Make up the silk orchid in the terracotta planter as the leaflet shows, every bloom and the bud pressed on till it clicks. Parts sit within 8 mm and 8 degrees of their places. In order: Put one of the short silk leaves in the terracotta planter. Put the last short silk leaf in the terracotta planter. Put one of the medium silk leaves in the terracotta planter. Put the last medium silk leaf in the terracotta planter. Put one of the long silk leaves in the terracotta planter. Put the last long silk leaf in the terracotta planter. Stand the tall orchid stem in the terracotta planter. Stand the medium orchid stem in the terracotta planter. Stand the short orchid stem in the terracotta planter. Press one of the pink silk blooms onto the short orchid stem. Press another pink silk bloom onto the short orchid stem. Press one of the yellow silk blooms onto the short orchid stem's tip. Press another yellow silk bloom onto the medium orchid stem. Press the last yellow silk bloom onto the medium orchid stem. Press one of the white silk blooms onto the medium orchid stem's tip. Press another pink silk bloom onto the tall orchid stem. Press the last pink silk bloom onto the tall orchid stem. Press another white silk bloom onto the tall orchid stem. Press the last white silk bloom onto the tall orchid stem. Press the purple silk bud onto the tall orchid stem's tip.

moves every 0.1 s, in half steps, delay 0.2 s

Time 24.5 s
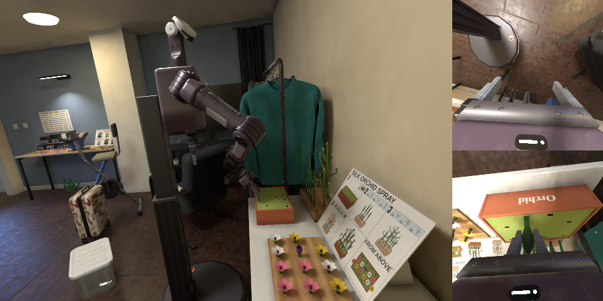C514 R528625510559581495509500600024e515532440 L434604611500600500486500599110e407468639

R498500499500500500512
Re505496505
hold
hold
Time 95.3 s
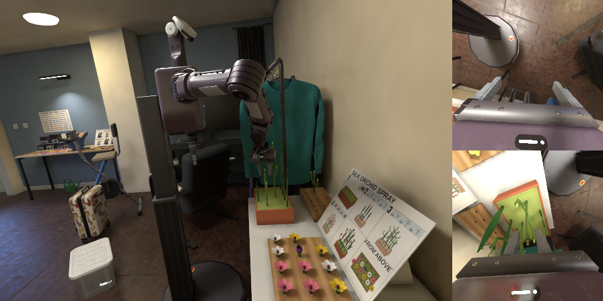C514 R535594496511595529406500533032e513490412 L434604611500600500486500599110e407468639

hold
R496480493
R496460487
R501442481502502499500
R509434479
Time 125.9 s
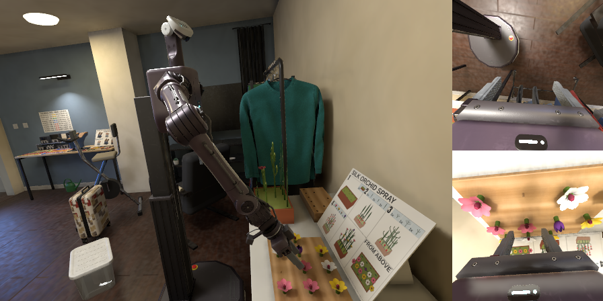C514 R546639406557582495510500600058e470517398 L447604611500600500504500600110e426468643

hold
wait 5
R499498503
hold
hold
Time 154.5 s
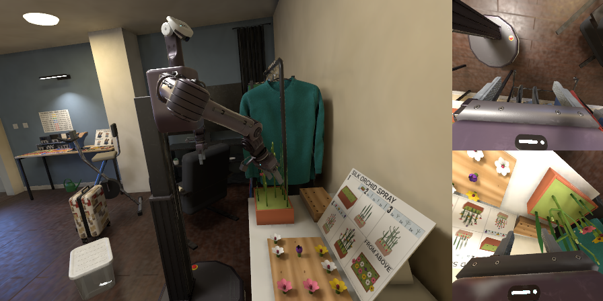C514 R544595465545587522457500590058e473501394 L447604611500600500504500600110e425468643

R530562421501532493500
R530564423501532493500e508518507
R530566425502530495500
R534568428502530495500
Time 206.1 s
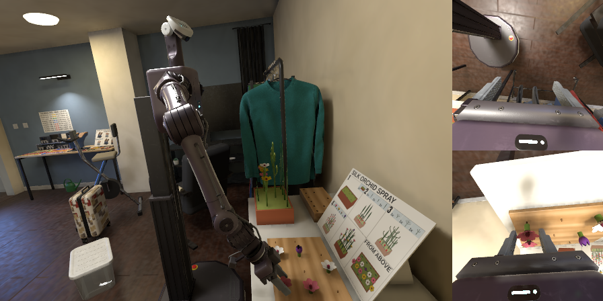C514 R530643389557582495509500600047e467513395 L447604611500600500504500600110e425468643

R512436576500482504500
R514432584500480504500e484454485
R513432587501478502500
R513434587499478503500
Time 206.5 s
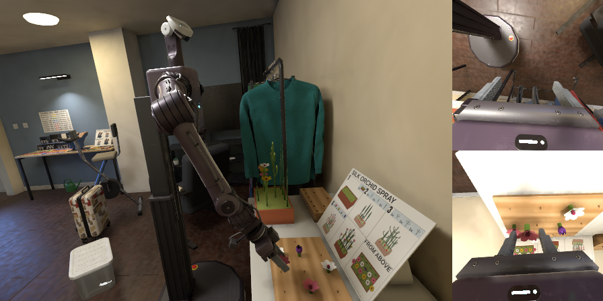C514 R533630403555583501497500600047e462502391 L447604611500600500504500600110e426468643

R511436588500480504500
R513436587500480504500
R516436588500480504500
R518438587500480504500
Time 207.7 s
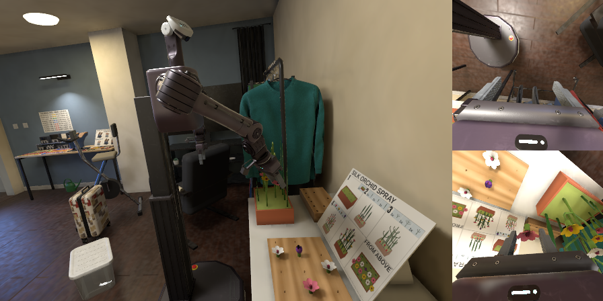C514 R544589463543587523452500588047e473494393 L448604611500600500504500600110e426468643

R498432583500482500500e557480526
R496430584502482499500e558474532
R496430584500482500500
R494432585500484500500
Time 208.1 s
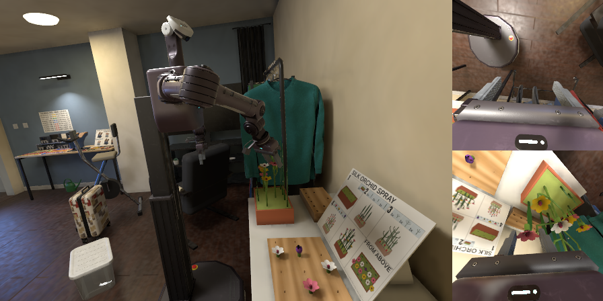C514 R545574482539588528440500580047e486490399 L447604611500600500504500600110e425468643

R495436587502484499500
R496442593504482498500
R497450595504482498500e562474563
R503464598503484496500e561480571
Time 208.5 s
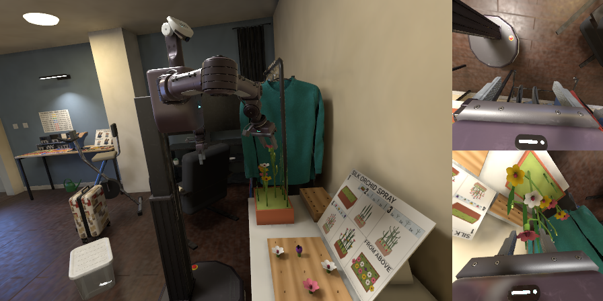C514 R544559502535587534430500572047e500486410 L447604611500600500504500600110e425468643

R509486600505484496500e555494571
R514514598506486495500e547516569
R519536591506488495500e543526570
R522556578506490495500
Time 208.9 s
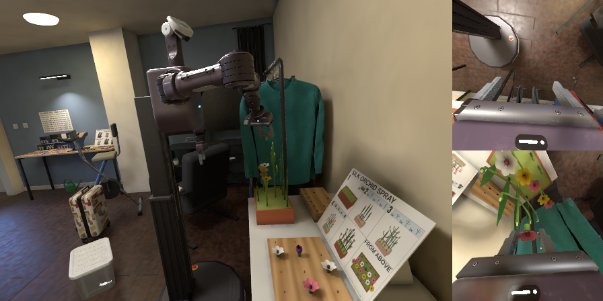C514 R546554524532586540422500562047e512484426 L448604611500600500504500600110e425468643

R524566564506494495500
R520562546507496497500
R515554526505498497500
R507540510
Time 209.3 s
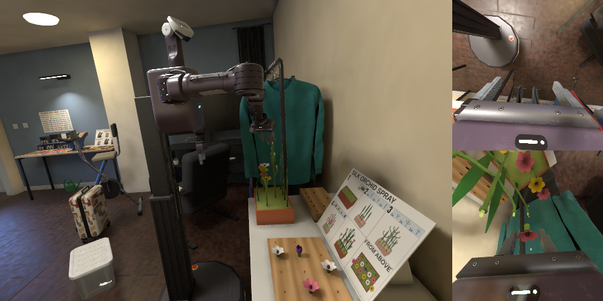C514 R551568542532583546418500557047e518493438 L448604611500600500504500600110e425468643

R500526500
R498512496
hold
hold
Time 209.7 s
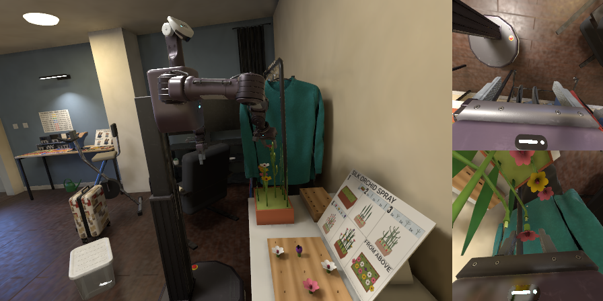C514 R553574544532582547418500557047e518497439 L447604611500600500504500600110e425468643

R497500499
hold
hold
hold
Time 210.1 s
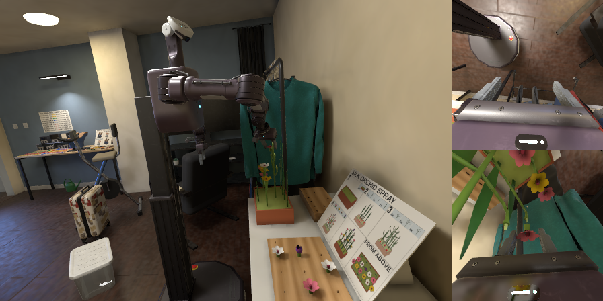C514 R553575544532582547418500557047e518497440 L447604611500600500504500600110e425468643

hold
R498498496
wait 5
R498498496
hold
hold
hold
hold
R496500497
Re502494504
hold
hold
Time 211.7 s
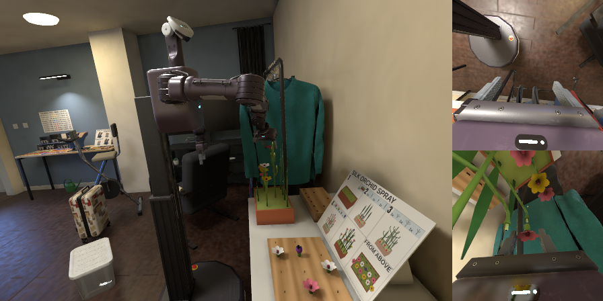C514 R553575544532582547418500557047e518497439 L447604611500600500504500600110e425468643

hold
R498500501
R499504503
hold
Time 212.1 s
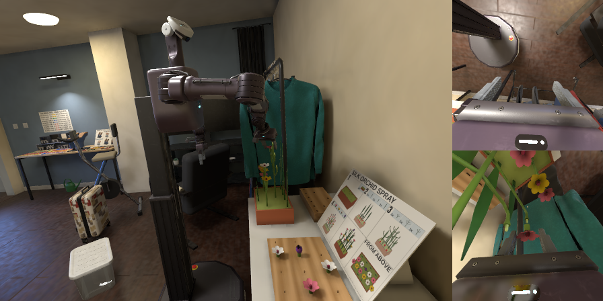C514 R553575544532582547418500557047e518496440 L447604611500600500504500600110e425468643

R499502498
R499502498
R497504499
R497504499
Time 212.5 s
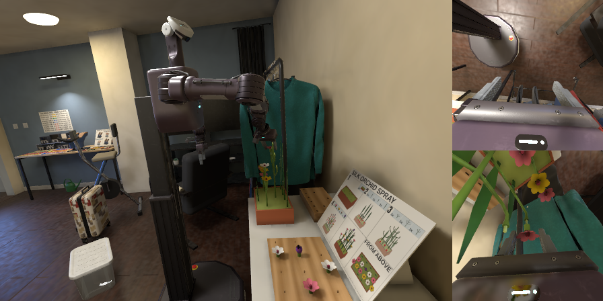C514 R553576545532582547418500557047e518497440 L448604611500600500504500600110e425468643

R498504496
R498506496
hold
R496502497
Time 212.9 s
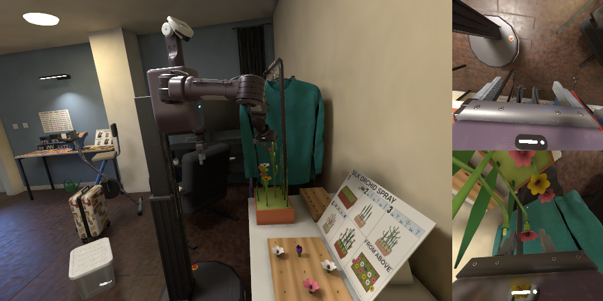C514 R553578545532582547418500557047e518498440 L447604611500600500504500600110e425468643

hold
hold
hold
R498506501
R498512501
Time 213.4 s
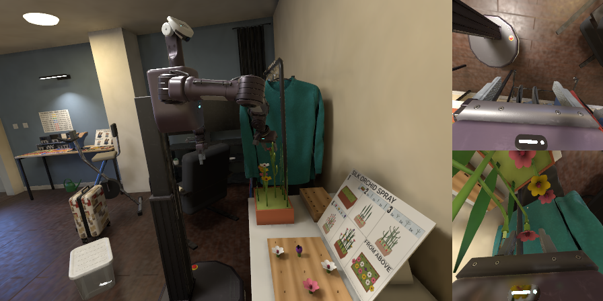C514 R553578545532582547418500557047e518498440 L447604611500600500504500600110e425468643

R498516501
R498518501
R498522496
R498522492
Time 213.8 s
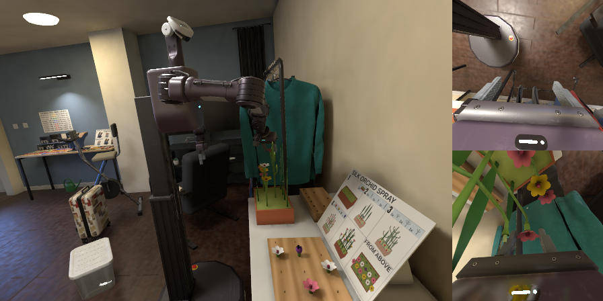C514 R553580546533581548418500557047e518500441 L447604611500600500504500600110e425468643

R497522490
R497518488
R495508485
R496498482496500502500
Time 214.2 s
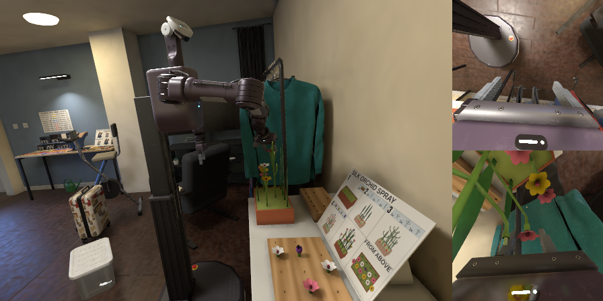C514 R553581547533581549418500557047e518501442 L447604611500600500504500600110e425468643

R497490484
R497486488e503484501
R496488495
hold
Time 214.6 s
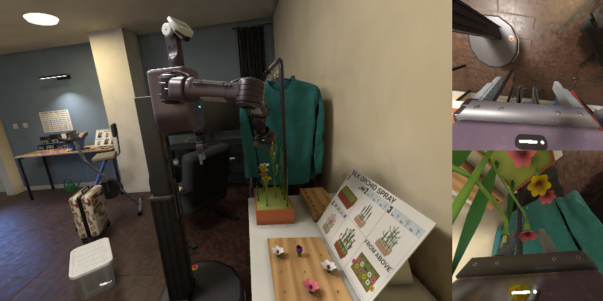C514 R553579544532582548418500557047e518499440 L448604611500600500504500600110e425468643

hold
hold
hold
hold
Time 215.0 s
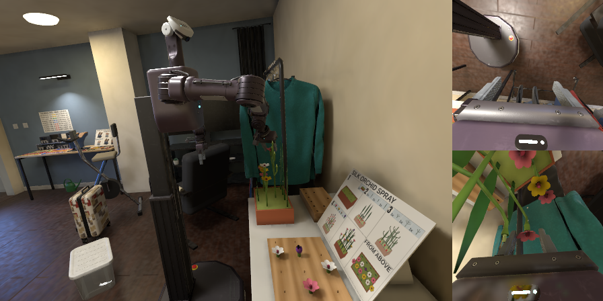C514 R553578545532582547418500557047e518498440 L447604611500600500504500600110e425468643

R498502496
R498506496
R499506498
R497502499499500498510
R496500497499500498508
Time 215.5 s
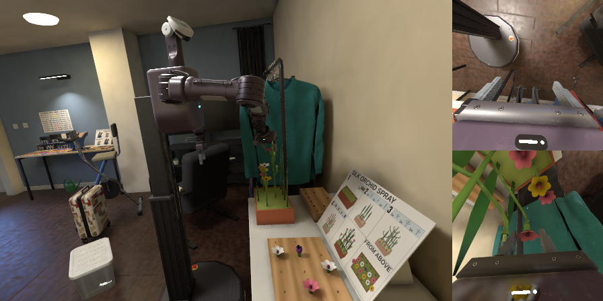C514 R553579544532582547418500557047e518499440 L447604611500600500504500600110e425468643

R498500496
hold
hold
hold
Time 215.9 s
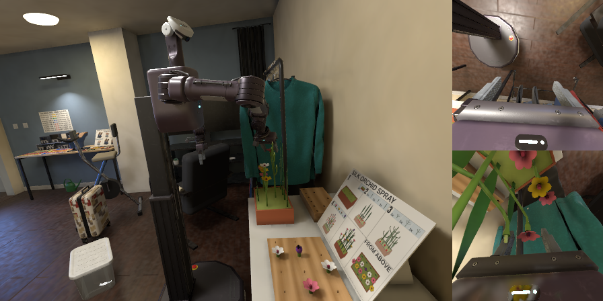C514 R553580544533582547418500557055e518499440 L447604611500600500504500600110e425468643

hold
R497498499
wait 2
R491480486
R483460475
R477440462
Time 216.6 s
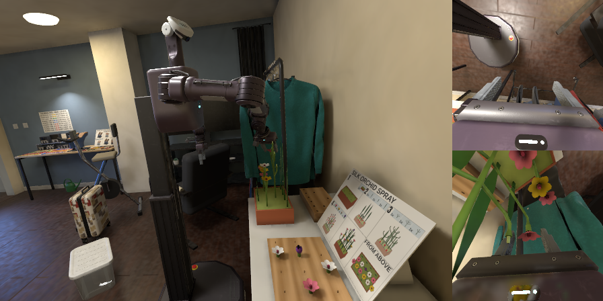C514 R552578544533582547418500557055e518498439 L448604611500600500504500600110e425468643

R476426450500502500500e483460451
R484420435500506500500e476454441
R492424424502510499503e468454433
R503440410503516501500
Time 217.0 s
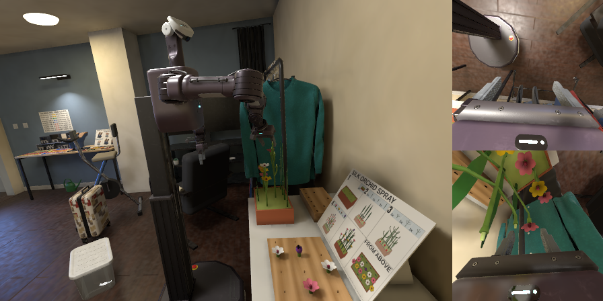C514 R549565535534582547418501558055e513490428 L447604611500600500504500600110e425468643

R513460398501520502500
R515492393500522500500
R514516391499524498500
R506536393500524500500e434512441
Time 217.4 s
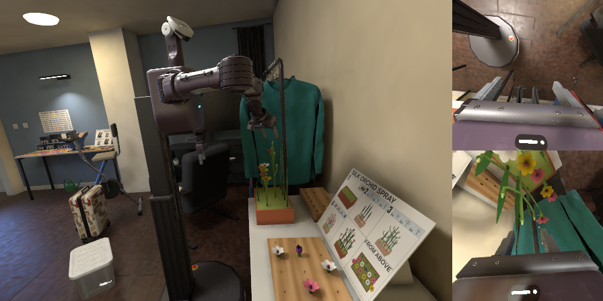C514 R551554512541581542428500570058e501486411 L447604611500600500504500600110e425468643

R500546400500522500500
R498554403500520500500
R494560405500520500500
R492562406500518500500
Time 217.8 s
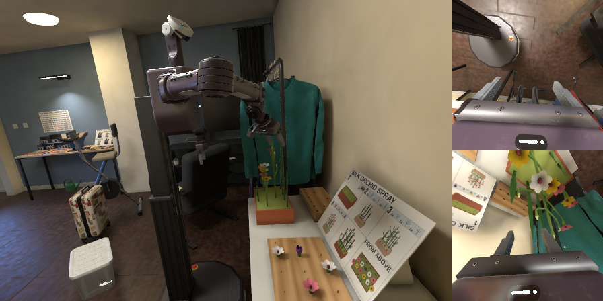C514 R552563492547581535440500580058e486490399 L447604611500600500504500600110e425468643

R491566409500518500500
R490568411500518500500
R489568412500518500500
R487566413499520498500
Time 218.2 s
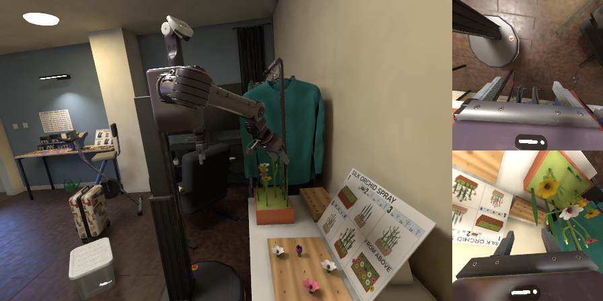C514 R550579468551581527453500588058e472494393 L447604611500600500504500600110e425468643

R486566411499520498500e466500490
R487564409500520500500
R490560407502520499500
R488562406500520500500
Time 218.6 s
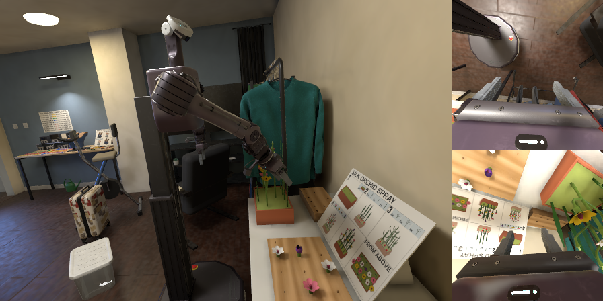C514 R548592451555581520465500594058e464495391 L447604611500600500504500600110e426468643

R489560408500520500500
R489560410500518500500
R491560409500518500500
R491562409500518500500
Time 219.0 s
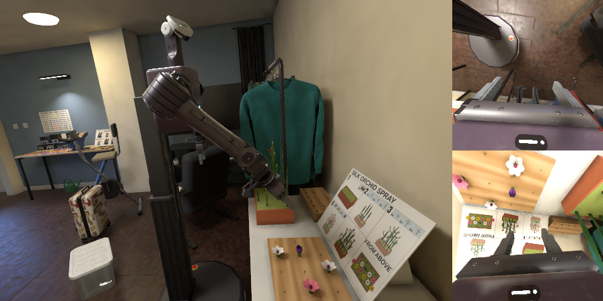C514 R546606430557581512480500598058e461497390 L447604611500600500504500600110e426468643

R489562410498518501500
R489562410498518501500e527520509
R492562410500518500500e526526512
R494558414499518498500e525536515
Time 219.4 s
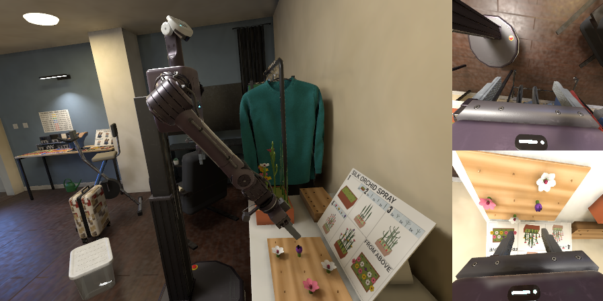C514 R544621410557582504494500600058e465502392 L447604611500600500504500600110e425468643

R490556420500516500500
R496546437500512500500
R497536457498510501500
R502526477498506501500
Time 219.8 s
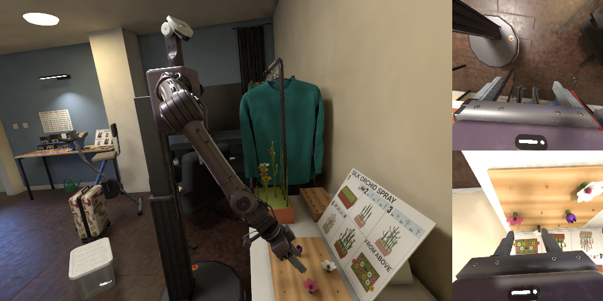C514 R543634391558582497506499600058e470510395 L447604611500600500504500600110e425468643

R507516492
R504506500
hold
hold
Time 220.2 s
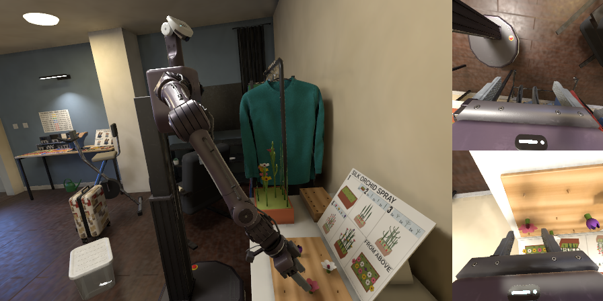C514 R544639387557582495509500600058e472514398 L447604611500600500504500600110e425468643

hold
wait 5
R499500503
hold
hold
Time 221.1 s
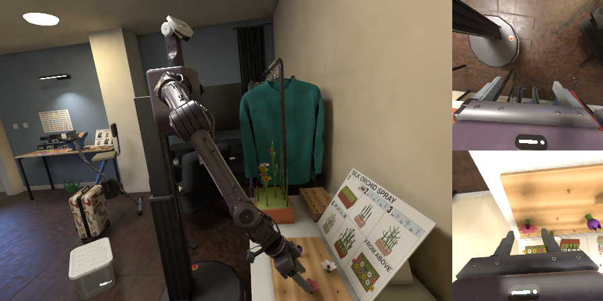C514 R544640387557582495509500600058e472514398 L447604611500600500504500600110e425468643

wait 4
R506506499
R514518497
R518524500
R516524501
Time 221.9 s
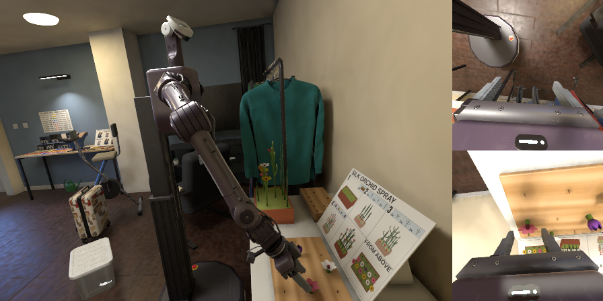C514 R546641386557582495509500600058e474517399 L447604611500600500504500600110e425468643

R513518500
R509512500
hold
hold
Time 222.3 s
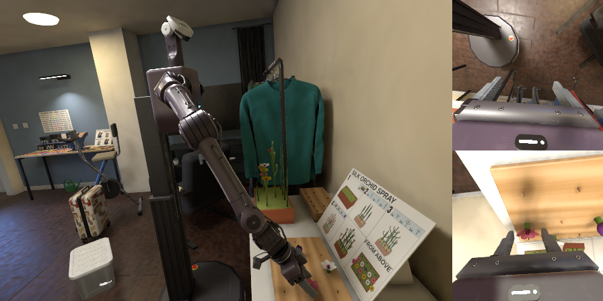C514 R549646386557582495509500600058e477522403 L448604611500600500504500600110e425468643

R497498499500502500460
R499500498500500500460
R498500501500500500460
hold
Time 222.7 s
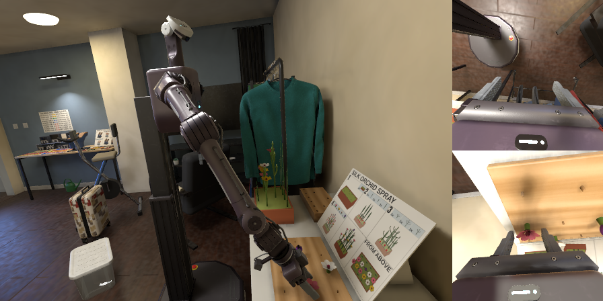C514 R550647386557582495510500600058e477523404 L447604611500600500504500600110e425468643

R498498501500500500460
R500498500500500500490
R500498500500500500490
R498498501500500500490
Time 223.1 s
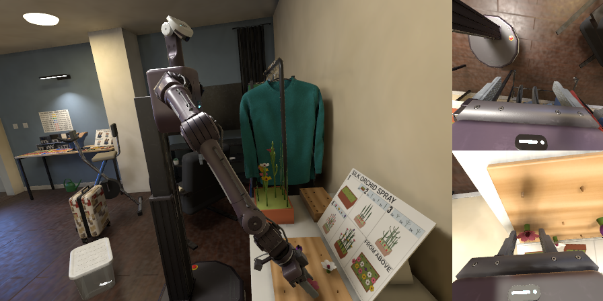C514 R550647386557582494510500600047e477523404 L447604611500600500504500600110e425468643

hold
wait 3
R498476501
R498452505e491454473
R501430524499498498500e483436464
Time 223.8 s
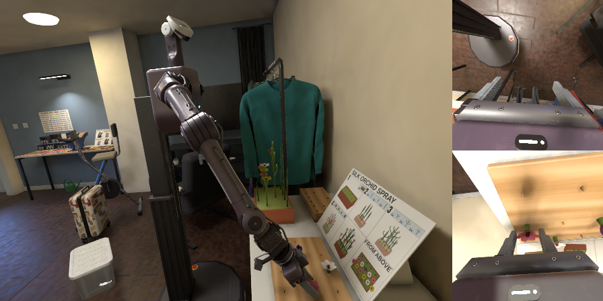C514 R550645386557582494510500600047e477521402 L448604611500600500504500600110e425468643

R500418547e473432462
R498422565500498500500e472440469
R501430580502496499500
R501438589
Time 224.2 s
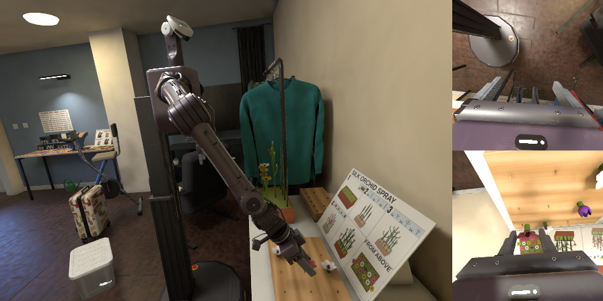C514 R550629395558582495509500600047e471506395 L447604611500600500504500600110e425468643

R500440591500498500500
R498442592
R498442592500498500500
R498442592500496500500
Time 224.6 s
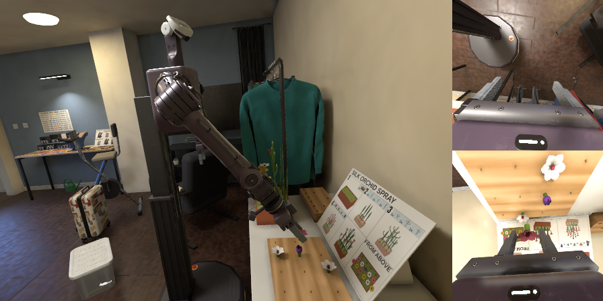C514 R550615415558582496507500600047e466501392 L447604611500600500504500600110e425468643

R499442594e512488501
R501442593e519490502
R498444592500498500500e526496507
R497444595
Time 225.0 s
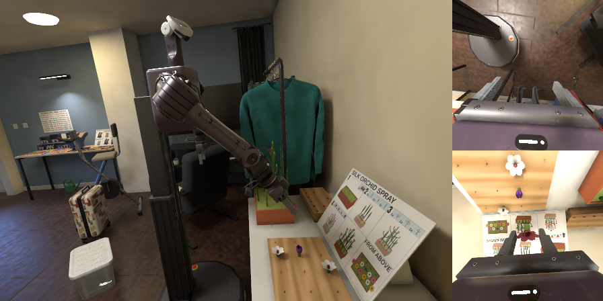C514 R550602436558581497505500600047e468498392 L447604611500600500504500600110e426468643

R498444592501498502500
R498444592
R498444592500498500500
R499444594e580502541
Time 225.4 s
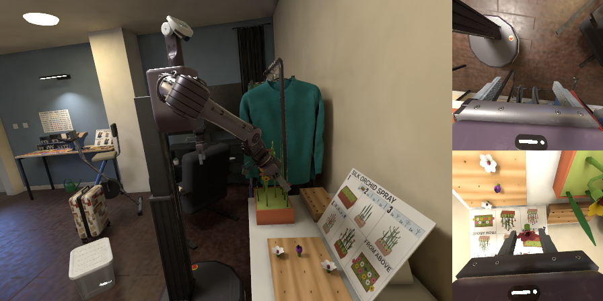C514 R550590457557582498504500600047e477499395 L447604611500600500504500600110e425468643

R498446592500498500500e588498553
R498448588
R497454581500498500500
R497464566
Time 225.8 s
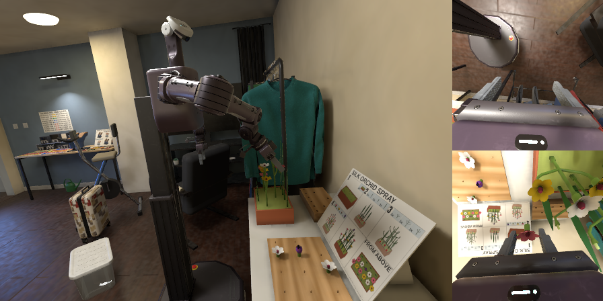C514 R549576480558582499502500600047e494499406 L448604611500600500504500600110e425468643

R498476546
R498496523
R496510506
R496510497
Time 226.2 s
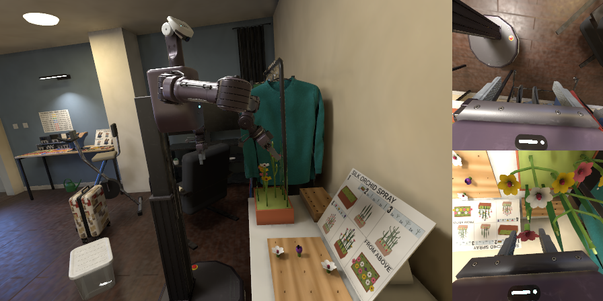C514 R550573489558582499501500600047e504500416 L448604611500600500504500600110e425468643

hold
hold
R497500499
hold
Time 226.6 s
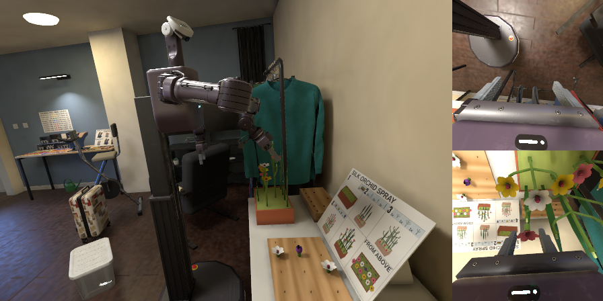C514 R549574489558582499501500600047e504501416 L447604611500600500504500600110e425468643

hold
hold
hold
hold
R497498499
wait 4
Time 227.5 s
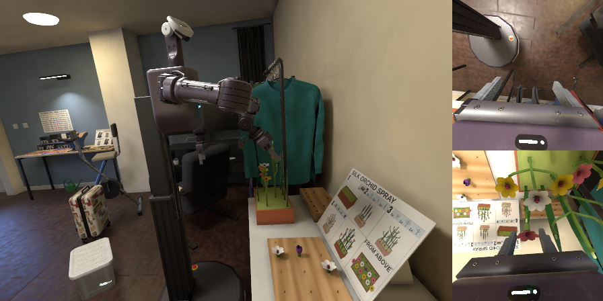C514 R549574489558582499501500600047e504501416 L447604611500600500504500600110e425468643

hold
R498500496
hold
hold
R496498497
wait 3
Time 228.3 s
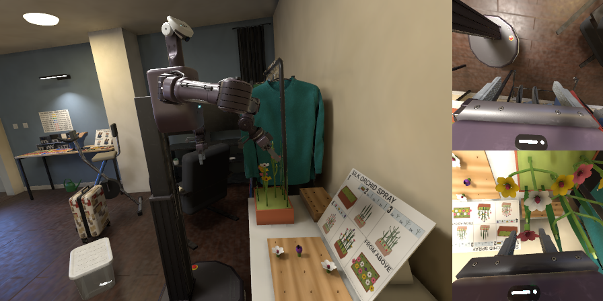C514 R549574489558582499501500600047e504501416 L447604611500600500504500600110e425468643

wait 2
R497502499
R498504501
R497504499
R499504498
R498504496
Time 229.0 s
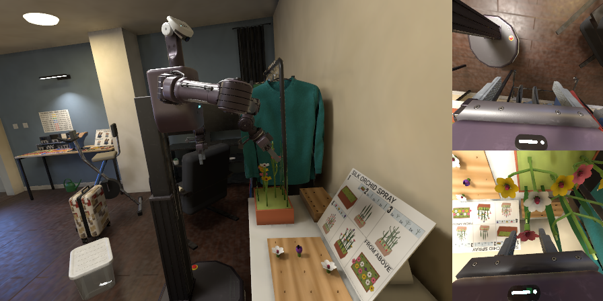C514 R549575489558582499501500600047e504501416 L447604611500600500504500600110e425468643

R496504497
R496504497
R497504499
R497504499
